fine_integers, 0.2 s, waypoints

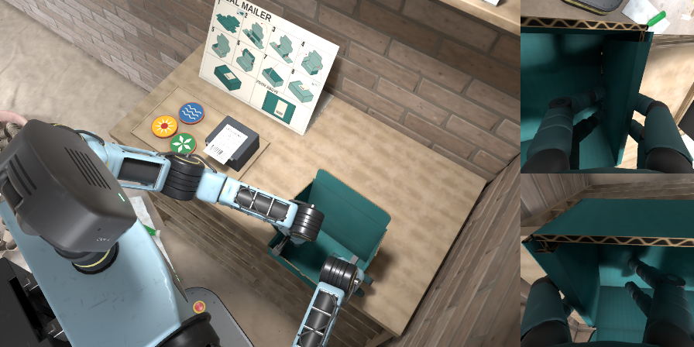R 487 -197 828, 38 2 -93, -22 97 -7, 53, tips 19 -35 131, 19 34 132, -19 33 131, -19 -34 131. L 442 -1 828, 7 32 -95, -22 93 30, 5, tips 19 13 129, 19 -8 128, -19 -7 129, -19 14 130. Base. Camera 117 -311 1989, 28 38 -88, 79 -61 -1
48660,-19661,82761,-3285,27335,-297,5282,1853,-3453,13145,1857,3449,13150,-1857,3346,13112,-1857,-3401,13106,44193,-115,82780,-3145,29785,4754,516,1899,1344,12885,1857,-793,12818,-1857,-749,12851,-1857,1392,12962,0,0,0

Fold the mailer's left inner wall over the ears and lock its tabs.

48517,-19631,81659,-3331,27290,-655,6870,1853,-3430,13143,1857,5054,13291,-1857,3383,13116,-1857,-3370,13110,44665,41,83356,-2979,27911,3854,0,1899,1141,12784,1857,-749,12866,-1857,-805,12900,-1857,438,12508,0,-3,-2
